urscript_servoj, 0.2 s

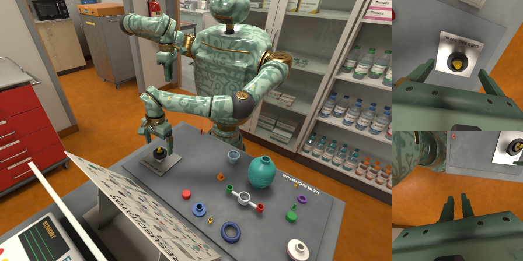R joints 125 43 -87 132 -100 113 -58, 333 -149 270, 0 0 -100, 94 34 0, 18. L joints 90 6 -82 67 115 -113 -79, 559 10 97, 1 0 -100, 7 -100 0, 105. Torso joints 287. Base. Camera 925 489 625, -62 -49 -61, -63 77 2
servoj([2.1774, 0.7573, -1.5245, 2.2959, -1.7526, 1.9786, -1.0139]) # right
rq_move(213) # right
servoj([1.5701, 0.1046, -1.4315, 1.1676, 2.0125, -1.9669, -1.3787]) # left
rq_move(11) # left
set_torso([0.287])
set_base([0.000, 0.000, 0.0000])

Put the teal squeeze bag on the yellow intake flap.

servoj([2.1751, 0.7551, -1.5258, 2.2958, -1.7541, 1.9768, -1.0116]) # right
servoj([1.6312, 0.1823, -1.4683, 1.2712, 2.0923, -1.9724, -1.2375]) # left
set_torso([0.288])
set_base([0.000, 0.000, 0.0002])
